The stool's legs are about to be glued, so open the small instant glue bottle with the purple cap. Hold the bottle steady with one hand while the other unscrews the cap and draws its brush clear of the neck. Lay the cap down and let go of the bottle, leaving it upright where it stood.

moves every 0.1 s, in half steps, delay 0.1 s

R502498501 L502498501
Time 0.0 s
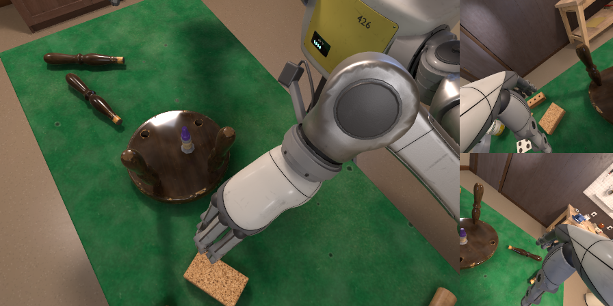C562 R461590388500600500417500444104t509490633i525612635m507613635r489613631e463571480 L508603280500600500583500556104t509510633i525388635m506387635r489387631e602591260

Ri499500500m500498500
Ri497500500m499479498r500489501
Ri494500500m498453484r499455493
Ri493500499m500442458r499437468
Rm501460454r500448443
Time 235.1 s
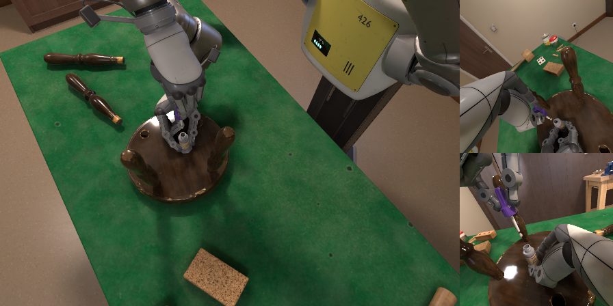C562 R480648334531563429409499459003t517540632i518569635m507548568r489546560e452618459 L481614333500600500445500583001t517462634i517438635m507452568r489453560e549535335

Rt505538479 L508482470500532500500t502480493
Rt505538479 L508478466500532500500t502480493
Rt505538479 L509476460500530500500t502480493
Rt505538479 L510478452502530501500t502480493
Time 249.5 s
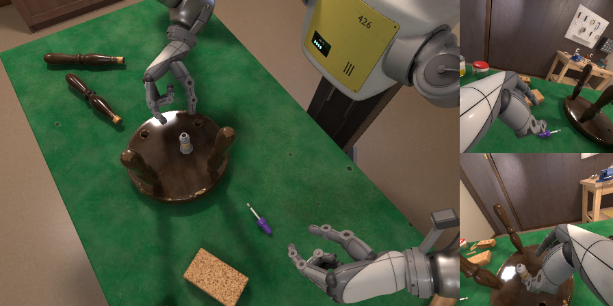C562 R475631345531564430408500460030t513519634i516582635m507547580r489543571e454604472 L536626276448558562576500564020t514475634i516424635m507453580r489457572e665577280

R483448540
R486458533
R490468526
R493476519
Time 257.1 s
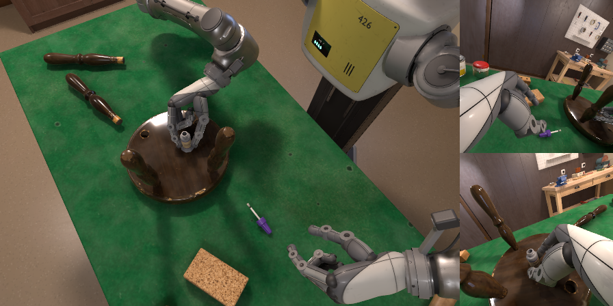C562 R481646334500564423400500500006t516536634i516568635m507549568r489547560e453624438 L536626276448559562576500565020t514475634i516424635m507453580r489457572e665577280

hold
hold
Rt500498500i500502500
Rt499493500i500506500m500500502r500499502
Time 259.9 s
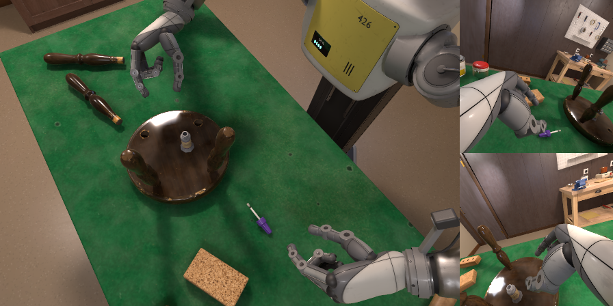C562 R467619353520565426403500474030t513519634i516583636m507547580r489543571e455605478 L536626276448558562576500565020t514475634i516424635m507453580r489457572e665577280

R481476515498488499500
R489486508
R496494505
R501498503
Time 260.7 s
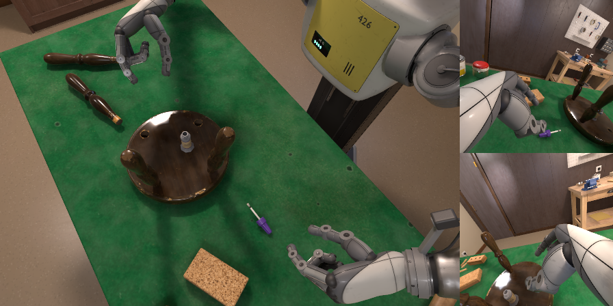C562 R464615355525564428405500467030t513519634i516583636m507547580r489543571e457604482 L536626276448559562576500564020t514475634i516424635m507453580r489457572e665577280

hold
hold
hold
hold
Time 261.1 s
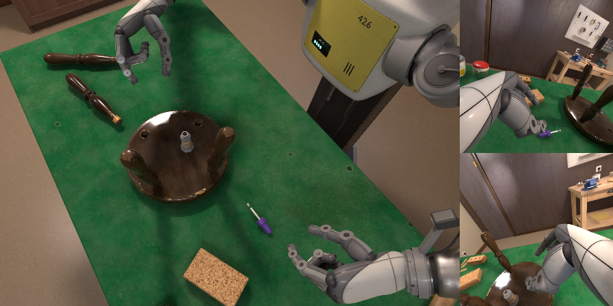C562 R464615355525564428405500467030t513519634i516583636m507547580r489543571e457604482 L536626276448559562576500564020t514475634i516424635m507453580r489457572e665577280

hold
hold
hold
hold
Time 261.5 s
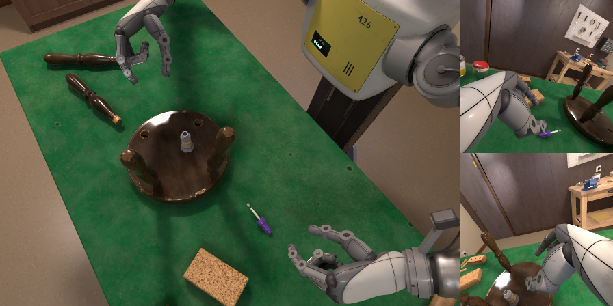C562 R464615355525564428405500467030t513519634i516583636m507547580r489543571e457604482 L536626276448559562576500564020t514475634i516424635m507453580r489457572e665577280

hold
hold
hold
hold
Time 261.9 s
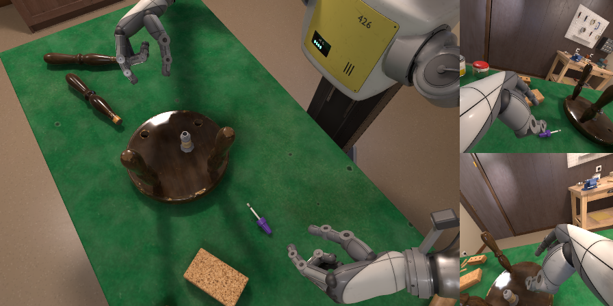C562 R464615355525564428405500467030t513519634i516583636m507547580r489543571e457604482 L536626276448559562576500564020t514475634i516424635m507453580r489457572e665577280

done
